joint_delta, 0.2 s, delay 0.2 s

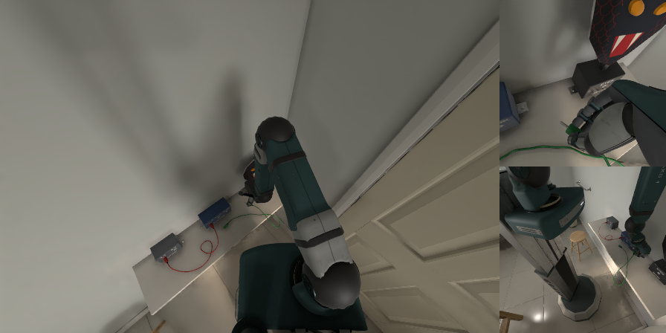R joints -20 62 120 -25 43, 440 178 119, -23 35 -91, 91 -24 -33, 8, tips 15 36 124, 21 59 125, 4 59 125. Torso joints 936. Base. Camera 14 174 1029, 59 0 -81, 1 -100 0

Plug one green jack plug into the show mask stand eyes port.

R593541419584564492t502515495i499491497m500496498 B500500500
